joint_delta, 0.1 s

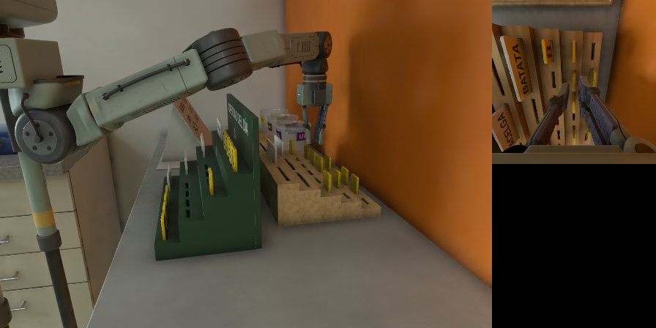R joints 14 111 -99 64 -67 91 -42, 826 196 119, 0 0 -100, 100 -1 0, 16. Torso joints 618. Base. Camera 504 -763 359, 13 95 -30, 99 -14 -4

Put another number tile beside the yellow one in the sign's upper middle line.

R504486492515491481507500 B500500500
